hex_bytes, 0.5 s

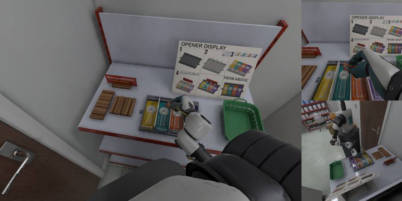R 106 573 396, -48 78 40, 46 -17 87, 0, tips 15 40 124, 23 54 125, 6 53 125, -10 43 56, -22 41 51. Base. Head -27 53. Camera 1540, 0 80 60, 100 0 0

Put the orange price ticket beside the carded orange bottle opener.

4F8345691A5C6EF672FFF7F17F580E7F87E47FD800800800800800800800800800800800800800800
